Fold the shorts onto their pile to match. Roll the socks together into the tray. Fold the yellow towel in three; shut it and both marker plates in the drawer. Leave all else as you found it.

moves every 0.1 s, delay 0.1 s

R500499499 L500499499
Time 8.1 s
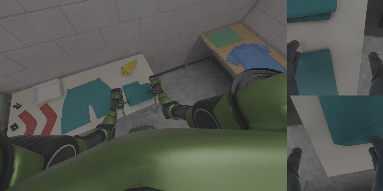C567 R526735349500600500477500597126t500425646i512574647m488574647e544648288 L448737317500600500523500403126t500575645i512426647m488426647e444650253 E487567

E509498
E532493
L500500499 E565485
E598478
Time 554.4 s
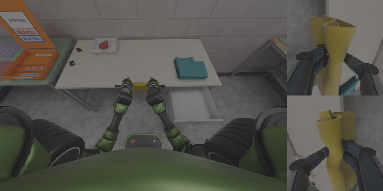C561 R515655360499579561501561421004t500487644i512509647m488508648e558653243 L472655359499579561499439579002t500512646i512493647m488494647e441653237 E500562

hold
B500499500
B500494500
B500487500
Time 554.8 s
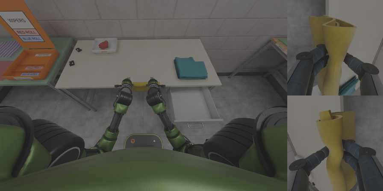C561 R515655360499579561501561421004t500487644i512509647m488508648e559653243 L472655359499579561499439579002t500512646i512493647m488494647e442653237 E500562

B500478500
B500469500
B500461501
B500455501
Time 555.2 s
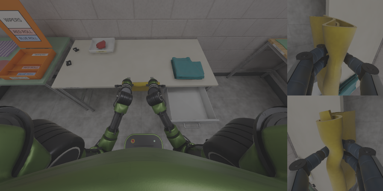C561 R515655360499579561501561421004t500487644i512509647m488508648e559653243 L473655359499579561499439579002t500512646i512493647m488494647e442653237 E500562

B500449500
B500443500
B500438501
B500434501
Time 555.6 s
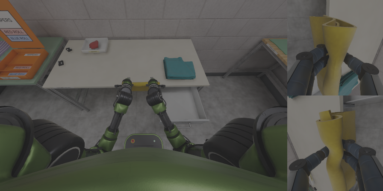C561 R515655360499579561501561421004t500487644i512509647m488508648e559653243 L472655359499579561499439579002t500512646i512493647m488494647e442653237 E500562

B501431501
B501430501
B500430500
B500430500
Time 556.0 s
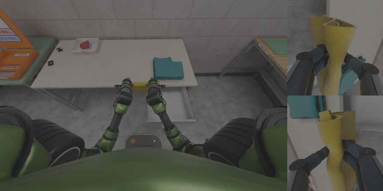C561 R515655360499579561501561421004t500487644i512509647m488508648e558653243 L472655359499579561499439579002t500512646i512493647m488494647e441653237 E500562

B500431501
B500433501
B500437500
B501442500
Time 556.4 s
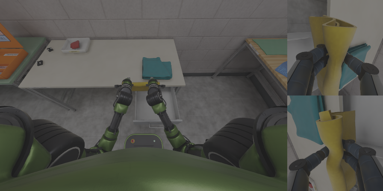C561 R514655360499579562501562421004t500487644i512509647m488508648e558653243 L472655359499579561499439579002t500512646i512493647m488494647e441653237 E500562

B501448501
B500453501
B500460500
B500468500
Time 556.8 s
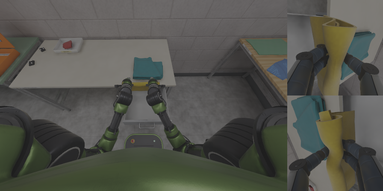C561 R514655360499579561501561421004t500487644i512509647m488508648e557653243 L472655359499579561499439579002t500512646i512493647m488494647e440653237 E500562

R498499499 B500476500
B500484500
hold
hold
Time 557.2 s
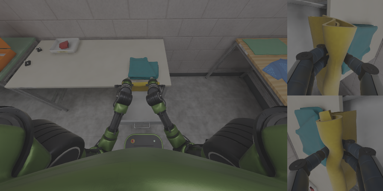C561 R514655360498579561501561421004t500487644i512509647m488508648e557653243 L471655359499579561499439579002t500512646i512493647m488494647e440653237 E500562

hold
hold
hold
hold
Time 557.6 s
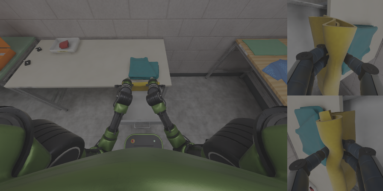C561 R515655360499579561501562421004t500487644i512509647m488508648e558653243 L472655359499579561499439579002t500512646i512493647m488494647e442653237 E500562

hold
hold
hold
hold
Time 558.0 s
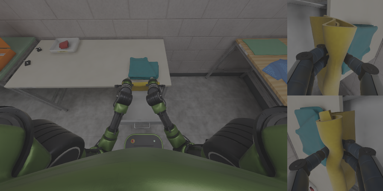C561 R515655360499579561501561421004t500487644i512509647m488508648e558653243 L472655359499579561499439579002t500512646i512493647m488494647e441653237 E500562

hold
hold
hold
hold
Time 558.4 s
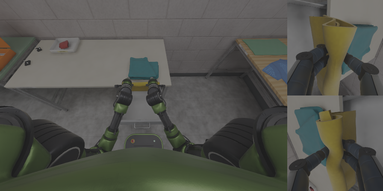C561 R515655360499579561501561421004t500487644i512509647m488508648e558653243 L472655359499579561499439579002t500512646i512493647m488494647e441653237 E500562

hold
hold
hold
hold
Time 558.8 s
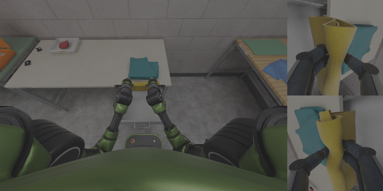C561 R515655360499579561501561421004t500487644i512509647m488508648e558653243 L472655359499579561499439579002t500512646i512493647m488494647e441653237 E500562

hold
hold
hold
hold
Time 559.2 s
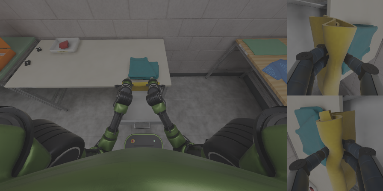C561 R515655360499579561501561421004t500487644i512509647m488508648e558653243 L472655359499579561499439579002t500512646i512493647m488494647e441653237 E500562

hold
R501504500 L502504500
R503510500501500500500 L503510501501500500500
R504514501 L504514501
R504515501502500500500 L504514501502500500500
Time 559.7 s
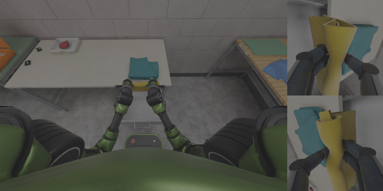C561 R515658360499578562501562422004t500487644i512509647m488508648e559653242 L473658360499579562499438579002t500512646i512493647m488494647e441653236 E500562

R504514502 L504514501502500500500
R504515502502501500500 L504514502502501500500
R504515502 L504515502
R504516501 L504515502502500500500
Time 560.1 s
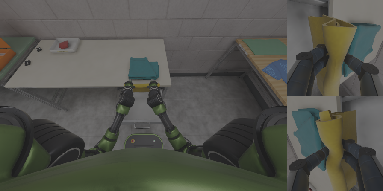C561 R517664361499577564500564423004t500487644i512509647m488508648e560653240 L474664361499577563500437577002t500512646i512493647m488494647e440653236 E500562

R503516502501500500500 L504516502502500499500
R503516502502500500500 L503516502502500499500
R503516502 L503516503502500500500
R503516502502501500500 L502516503502500500500
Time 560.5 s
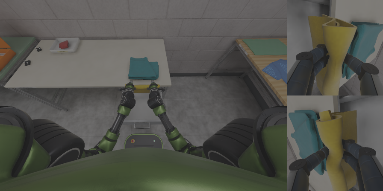C561 R518670362499576565501565424004t500487644i512509647m488508648e560653239 L475670362500576565500435576002t500512646i512493647m488494647e440653235 E500562

R502517502502501500500 L502517503502500500500
R501518503 L501518503502501500500
R500519503502500500500 L501518503
R500519503502500500500 L500518503502500500500
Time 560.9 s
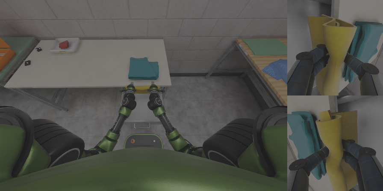C561 R518676364500575567500567425004t500487644i512509647m488508648e561653238 L476676364500575567500433575002t500512646i512493647m488494647e440653235 E500562

R500519504502500500500 L500519504502500499500
R500519504502500500500 L500520504502500500500
R500520505502500500500 L500520505502500500500
R500521505502500500500 L500520505502500500500
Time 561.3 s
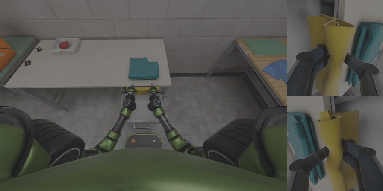C561 R518683365500573568500568427004t500487644i512509647m488508648e560653239 L476683365500573568500432573002t500512646i512493647m488494647e440653236 E500562

R500521504502500500500 L500521504502500500500
R500521503502500501500 L500522503502500500500
R500521502 L500522502502500500500
R500522501501500500500 L500522500
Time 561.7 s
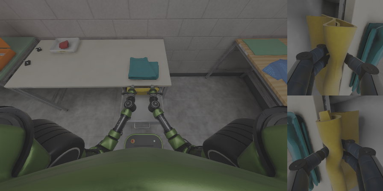C561 R518691367499571570500570429004t500487644i512509647m488508648e559653240 L476691367500571570500430571002t500512646i512493647m488494647e441653237 E500562

R500522499 L500522499
R500521498500500500500 L500521498
R500514498 L500514498499500500500
hold
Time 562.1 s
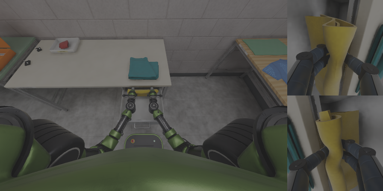C561 R518699367500571570500570429004t500487644i512509647m488508648e559653241 L476699367500571570500430571002t500512646i512493647m488494647e441653238 E500562

hold
hold
hold
hold
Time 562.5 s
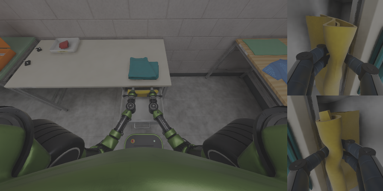C561 R518699367500571570500570429004t500487644i512509647m488508648e559653241 L476699367500572570500430572002t500512646i512493647m488494647e442653238 E500562

R500500499
R500503498499500500500 L500503498
R500510496497500500500 L500510497498500500500
R500516494496500500500 L500516494496500500500
R500518490495500500500 L500518491495500500500
R500518487494500500500 L500517487494500500500
